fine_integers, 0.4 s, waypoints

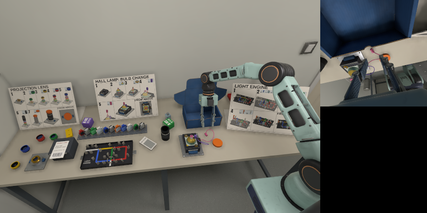R 504 203 95, -40 2 -92, 0 -100 -2, 44. Base. Camera -171 510 896, 73 -3 -68, -9 -99 -5
50399,20314,9529,-30603,-6,6335,4368,0,0,0

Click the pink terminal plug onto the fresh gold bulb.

50192,20256,7997,-30589,-29,6429,4368,-12,-7,0
